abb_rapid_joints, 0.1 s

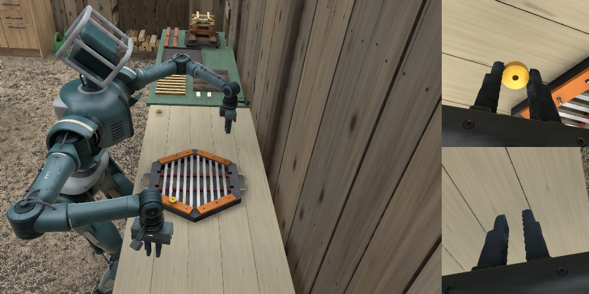R joints 97 88 -94 110 -88 93 -68, 365 -444 141, -1 0 -100, -100 -1 1, 18. L joints 97 53 -100 88 94 -86 50, 511 312 120, 0 1 -100, 27 -96 -1, 28. Torso joints 374. Base. Camera 584 -1095 1037, -6 81 -59, 99 12 7
T_ROB_R: MoveAbsJ [97.4,87.9,-94.1,109.8,-88.3,93.2,-68.5], vmax, fine, tool0;
T_ROB_R: g_MoveTo 17.6;
T_ROB_L: MoveAbsJ [96.8,52.7,-100.1,87.7,93.9,-85.7,49.9], vmax, fine, tool0;
T_ROB_L: g_MoveTo 27.8;
Set_torso [374.4];
Set_base [0.0,0.0,0.0];

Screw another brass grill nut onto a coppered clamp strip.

T_ROB_R: MoveAbsJ [97.4,88.0,-94.1,109.9,-88.2,93.2,-68.5], vmax, fine, tool0;
T_ROB_L: MoveAbsJ [96.8,47.0,-100.0,89.2,94.7,-85.0,68.4], vmax, fine, tool0;
T_ROB_L: g_MoveTo 0.0;
Set_base [0.0,0.1,0.0];
